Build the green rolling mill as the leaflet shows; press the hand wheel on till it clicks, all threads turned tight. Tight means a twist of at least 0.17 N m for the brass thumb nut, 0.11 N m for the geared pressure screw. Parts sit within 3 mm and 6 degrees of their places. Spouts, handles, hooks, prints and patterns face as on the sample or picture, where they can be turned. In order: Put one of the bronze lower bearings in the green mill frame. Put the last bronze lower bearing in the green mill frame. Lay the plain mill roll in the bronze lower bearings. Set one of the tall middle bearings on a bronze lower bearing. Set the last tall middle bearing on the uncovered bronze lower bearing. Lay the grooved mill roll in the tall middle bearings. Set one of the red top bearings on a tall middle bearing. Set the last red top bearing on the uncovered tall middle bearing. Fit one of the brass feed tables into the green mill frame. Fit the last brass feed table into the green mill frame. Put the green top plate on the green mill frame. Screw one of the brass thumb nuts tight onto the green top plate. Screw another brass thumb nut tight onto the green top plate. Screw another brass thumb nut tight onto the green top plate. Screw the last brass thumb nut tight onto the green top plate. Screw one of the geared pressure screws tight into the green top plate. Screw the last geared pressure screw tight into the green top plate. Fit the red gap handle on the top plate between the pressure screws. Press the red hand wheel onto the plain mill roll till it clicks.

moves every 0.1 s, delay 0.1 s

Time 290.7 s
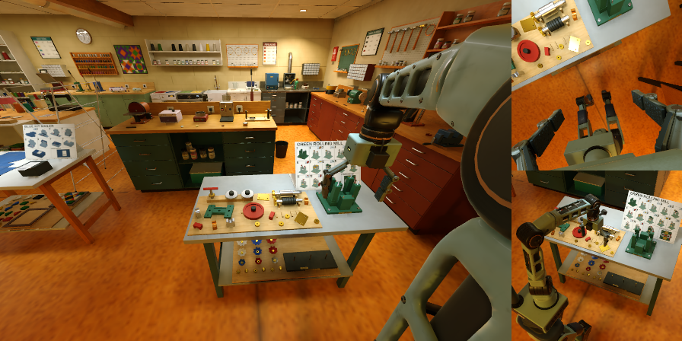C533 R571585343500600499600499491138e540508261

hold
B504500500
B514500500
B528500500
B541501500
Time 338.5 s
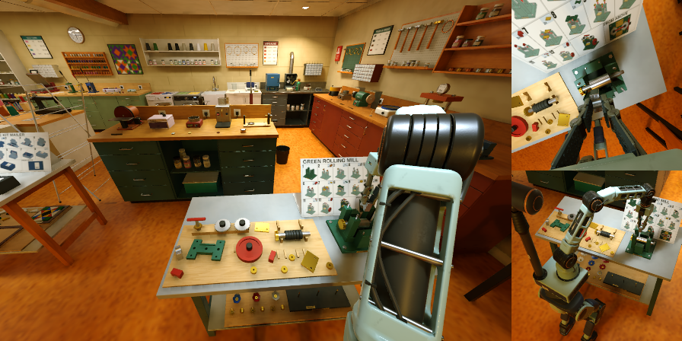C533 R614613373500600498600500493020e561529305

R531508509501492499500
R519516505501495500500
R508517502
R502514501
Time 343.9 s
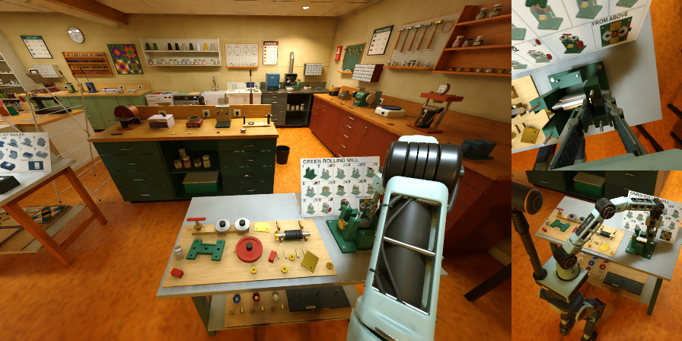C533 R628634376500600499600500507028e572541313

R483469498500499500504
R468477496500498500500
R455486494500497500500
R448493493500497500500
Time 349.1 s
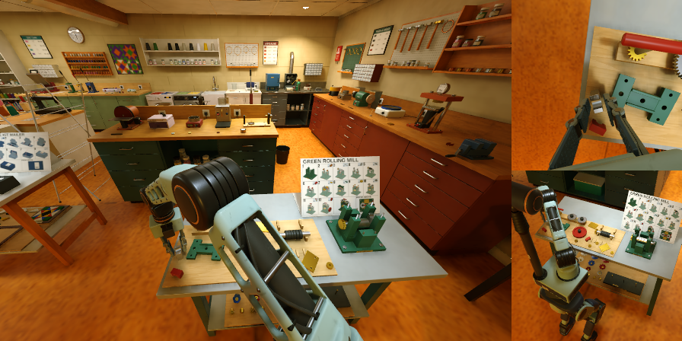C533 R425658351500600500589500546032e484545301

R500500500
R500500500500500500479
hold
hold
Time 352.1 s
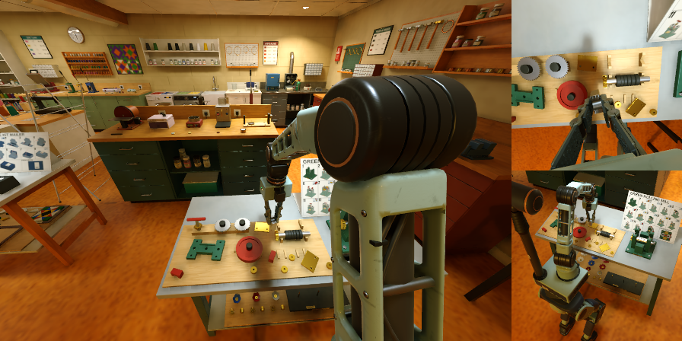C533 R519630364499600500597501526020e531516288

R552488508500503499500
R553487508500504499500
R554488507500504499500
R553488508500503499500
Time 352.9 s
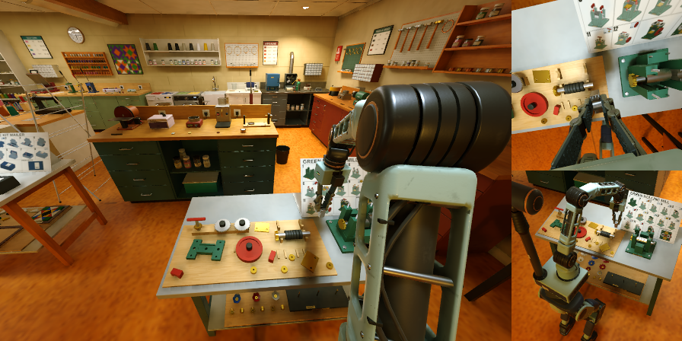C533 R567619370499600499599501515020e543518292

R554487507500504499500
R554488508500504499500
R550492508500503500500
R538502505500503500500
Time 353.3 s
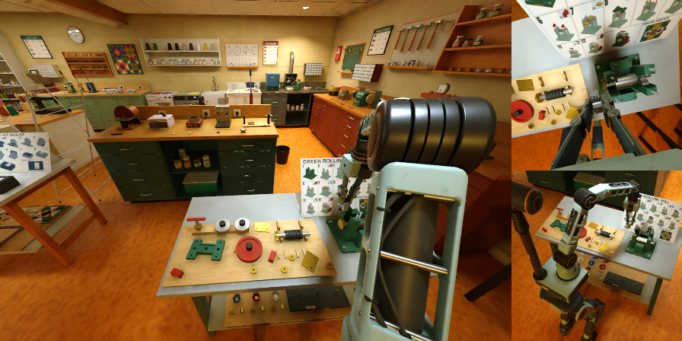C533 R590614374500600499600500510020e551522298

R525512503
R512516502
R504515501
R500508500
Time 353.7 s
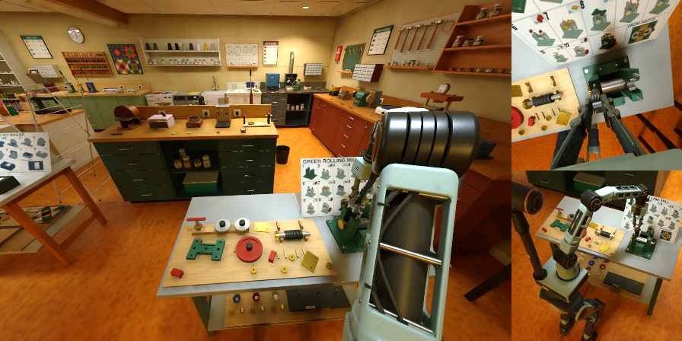C533 R602619375500600499600500507020e557527304

hold
hold
hold
R500502499500501500500
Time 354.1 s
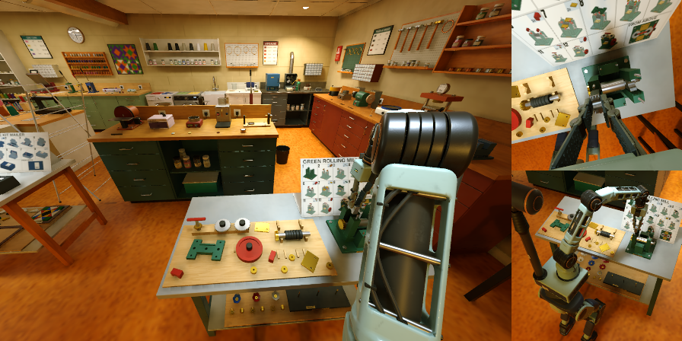C533 R602620375500600499600500507020e557527304

R500505499
R501506499
R501506499
R500505499
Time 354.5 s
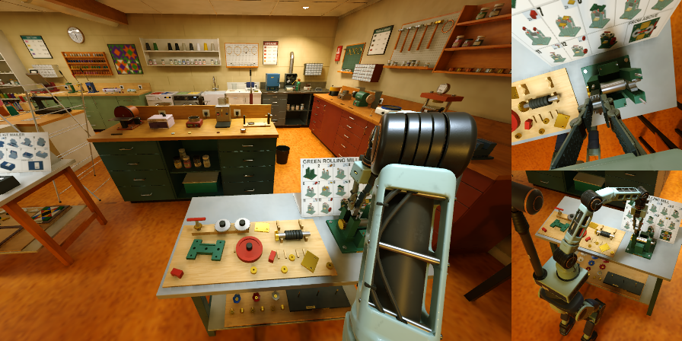C533 R603622375500600499600500506020e557527304

R499506500
R500510500
R500516500
R500520500
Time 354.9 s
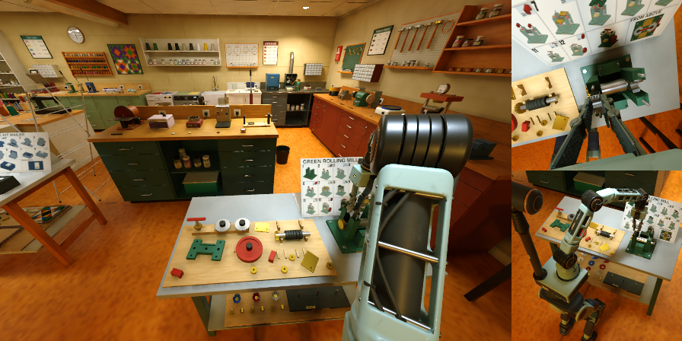C533 R603627375500600499600500506020e557528305

R500523500501500499500
R500523500
R500521500500500500500
R500514500
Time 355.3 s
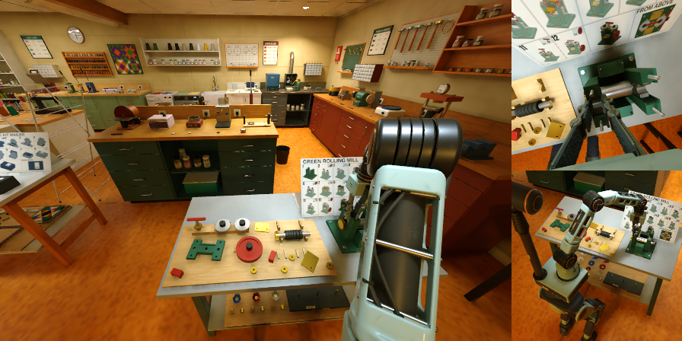C533 R603637375501600500600499506020e558530307

R500507500
R500502499
R500501500
hold
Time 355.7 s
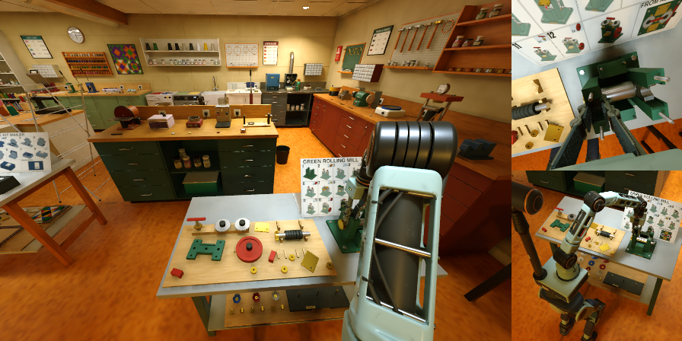C533 R603640375500600500600500506020e559531309

hold
R500501500500500500510
R500501500500500500508
hold
hold
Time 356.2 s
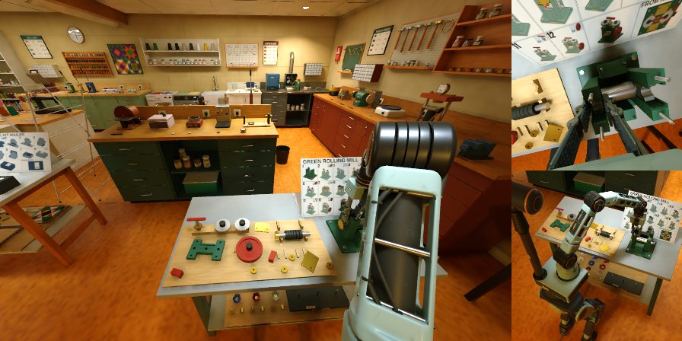C533 R603640375500600500600500506028e559531309

R500496500
R500491500
R500482500
R500473500
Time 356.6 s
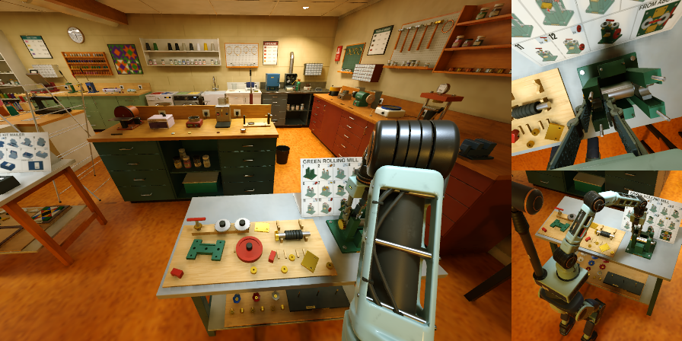C533 R603637375500600500600500506028e559531308

R499465500500501500500
R497464499500502500500
R489471499500508500524
R477483499500518500500
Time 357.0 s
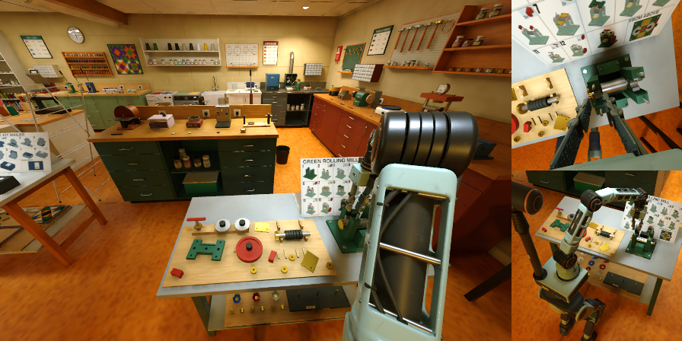C533 R601623375501600500600499503028e557527304

R467497498500525500500
R462510498500528501500
R460518498499530501500
R460522498499531501500
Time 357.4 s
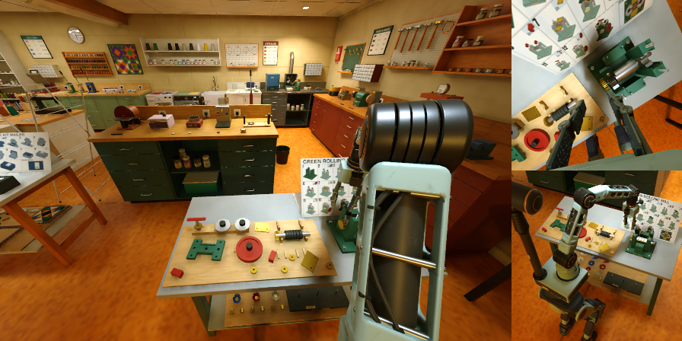C533 R587623374500600500594500465052e549523301

R460522497500531500500
R459523497500531500500
R460522498500531501500
R461523498500531501500
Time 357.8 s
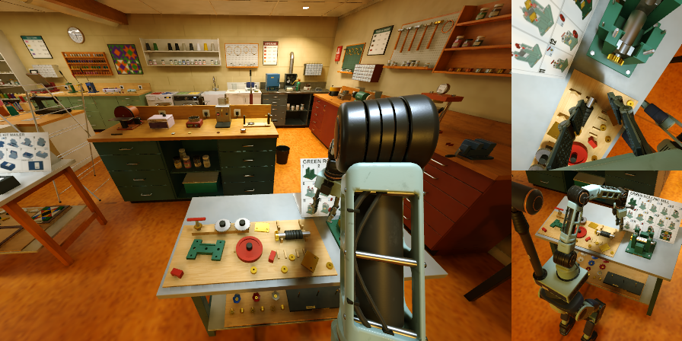C533 R569633373500600500568499427052e540522301

R461522497500530500500e475503503
R461521497500529500500
R464519498500527501500
R471516499500523501500
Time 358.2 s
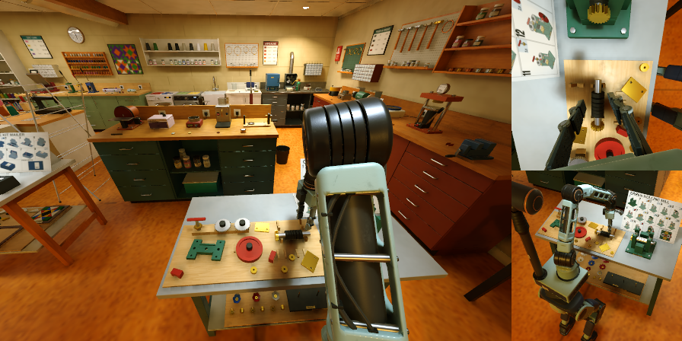C533 R552643372500600500529500404052e530524302

R479512499500517500500
R487507499500510500500
R493504499500506501500
hold
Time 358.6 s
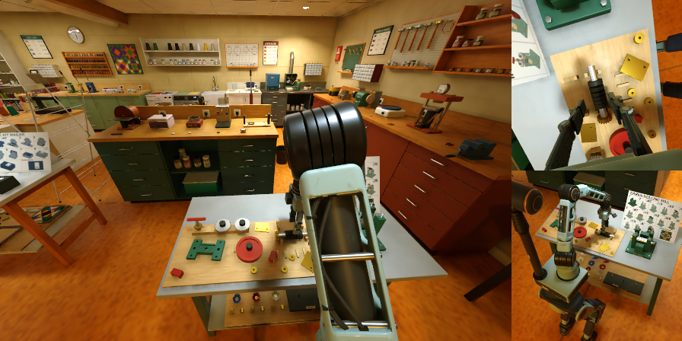C533 R544647372500600500507500400052e524525303

R499500500500500500500
R500500500
hold
hold
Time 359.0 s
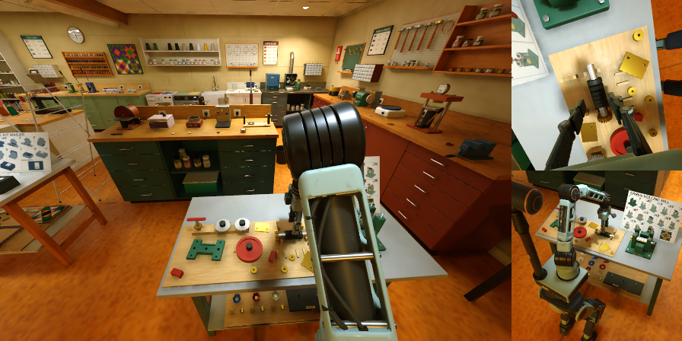C533 R543647372500600500506500400052e523525303

hold
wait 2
R501506499
R501512498
R500519497
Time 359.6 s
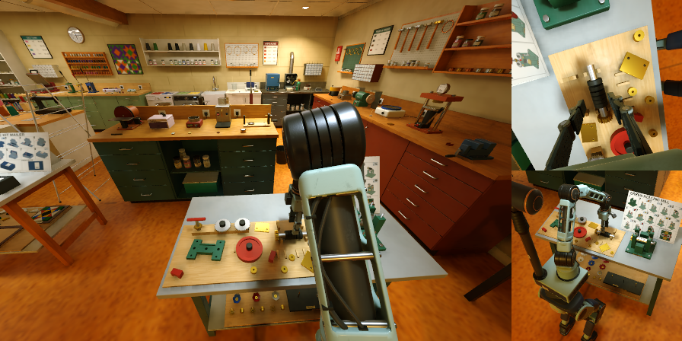C533 R543648372500600500506500400052e523526304

R500522498
R500523499
R500521500
R500514500
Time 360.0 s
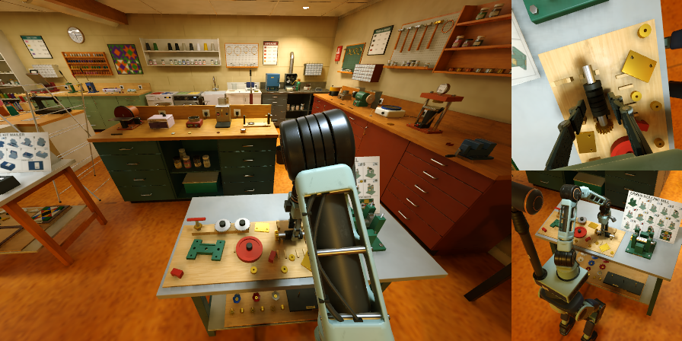C533 R543656371500600500506500400052e523529308

R500507500
hold
R500501500
R500500500501500500474
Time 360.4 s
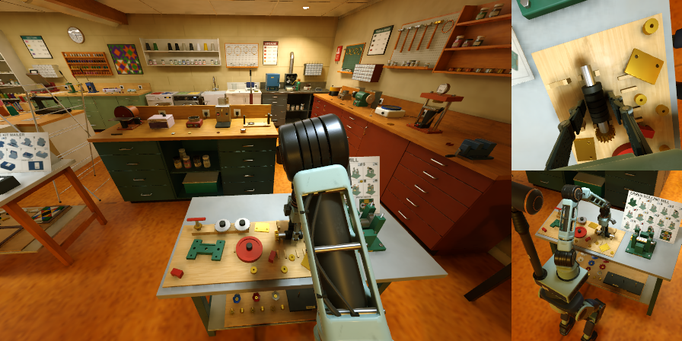C533 R543662371500600500506500400052e523531310

R500500500
hold
hold
hold
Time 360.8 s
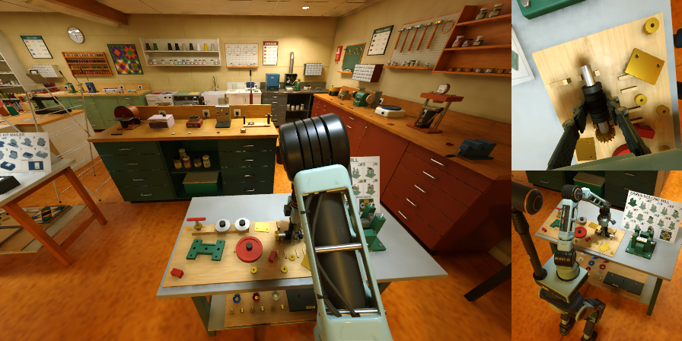C533 R543662371500600501506501400039e523531310

hold
hold
hold
R500497500
R500492500
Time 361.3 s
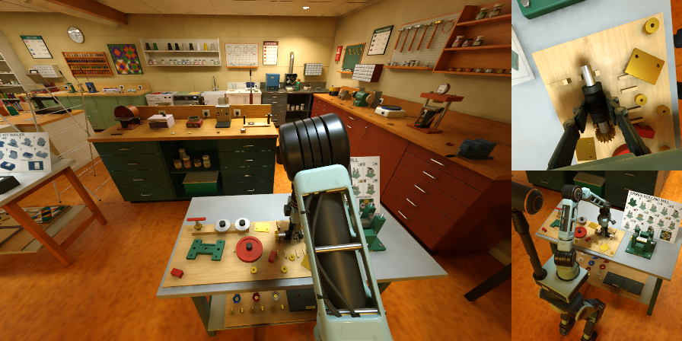C533 R543662371500600501506501400039e523531310

R501482500
R503473501
R507470501
R512467501
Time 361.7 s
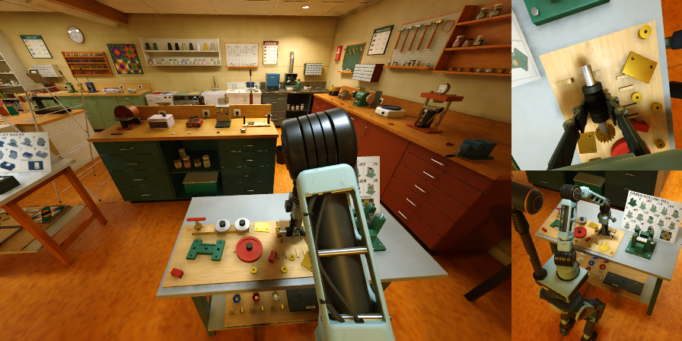C533 R544655370500600501506501400039e523528307

R520467502500500500500
R528470502
R533474502
R534475502500500500500
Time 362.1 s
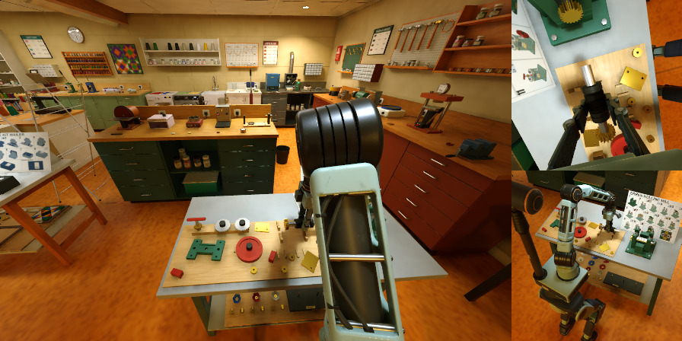C533 R554643371500600500506500400039e527524302

R535474503
R535474503
R535475502
R535475502
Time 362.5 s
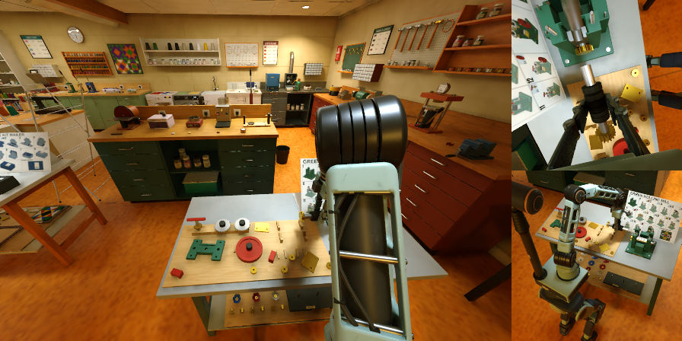C533 R568634372500600500506500400039e533523302

R535476502
R535477502
R537478502
R538480503
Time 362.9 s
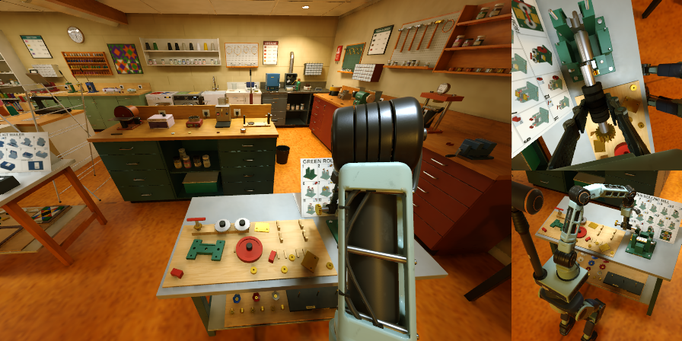C533 R585623373500600500506500400039e540524303

R539486503
R540492503500500499500
R541496503
R539499502
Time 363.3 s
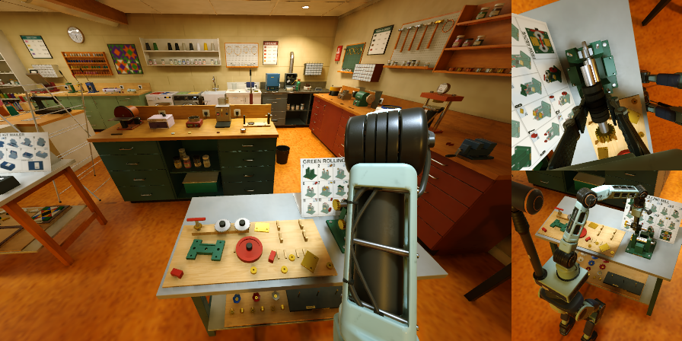C533 R602620374500600499506499400039e548528307

R529504501
R518509501
R507509501
R502506500
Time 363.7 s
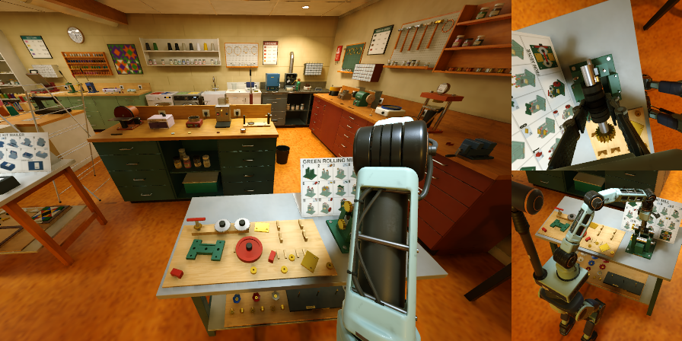C533 R613623375500600499506499400039e555533312

R499501499
hold
hold
hold
hold
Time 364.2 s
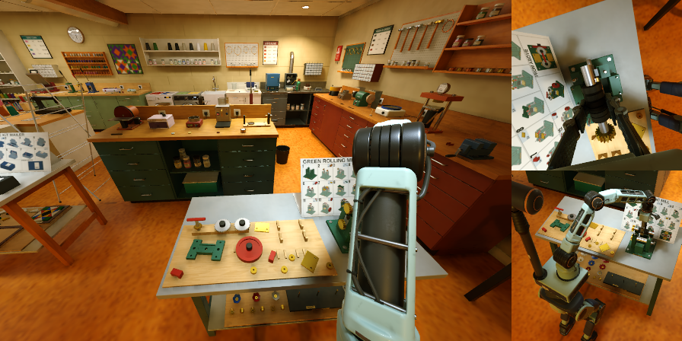C533 R614626375500600500506499400039e556534312

hold
R499495499
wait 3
R501499499
R501502499
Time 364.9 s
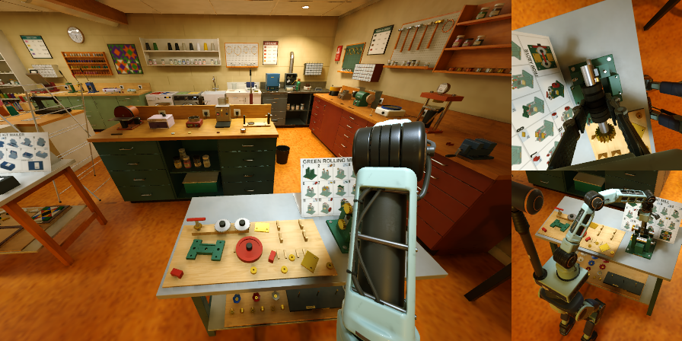C533 R614625375500600500506500400039e556534312

R501504499
R500503499499500500500
R500503499
R500504499
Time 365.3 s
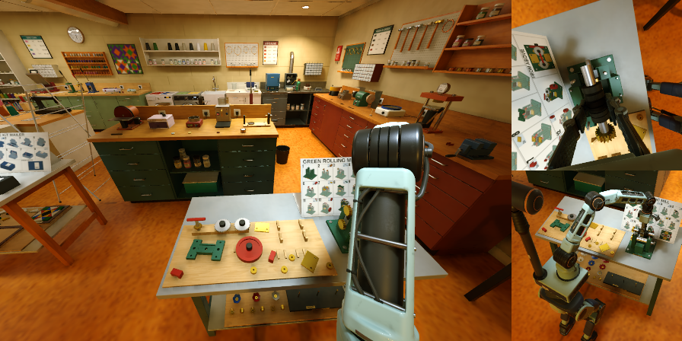C533 R614629375500600499506499400039e556535313

R500507499
R500510499e498505505
R499514499e498506506
R499515500
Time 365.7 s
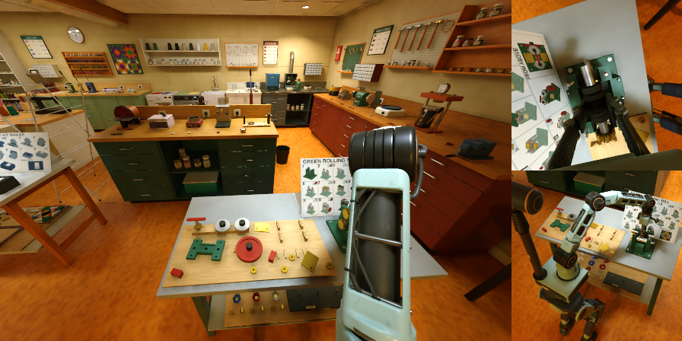C533 R614634375500600499506499400039e556536315

R500509500
R500503499
R500499499
hold
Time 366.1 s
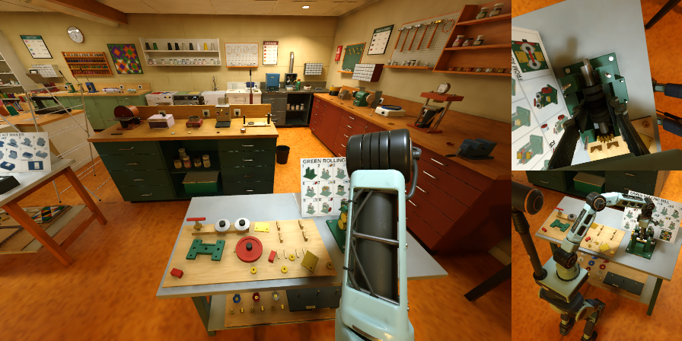C533 R614639375500600499506499400039e556538316

hold
R499500499500500500510
R499500499500500500509
hold
hold
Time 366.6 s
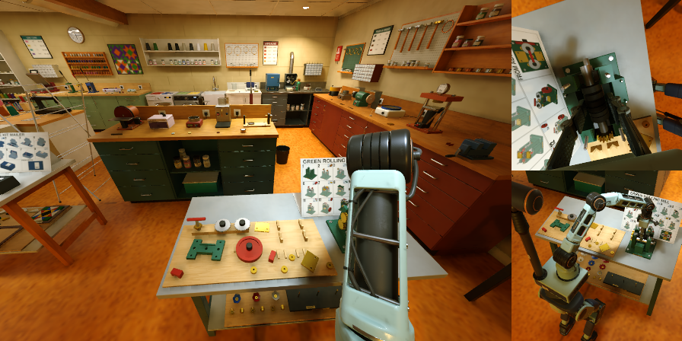C533 R615639375500600499506499400048e557538317

R500498500
R500492499
R500482499
R500472500
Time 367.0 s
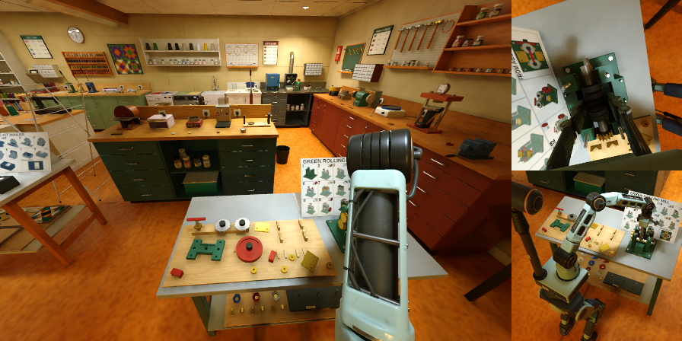C533 R614637375500600499506499400048e556538316

R498467499
R493467498500498500500
R482472495500494500484
R467484490500488500500
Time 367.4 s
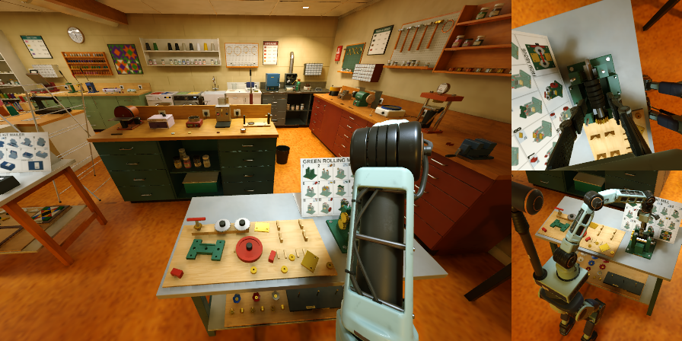C533 R614626375500600499506499400048e555533312

R455496486500485500500
R452505485500484500500
R451511486499483500500
R452516486499483500500
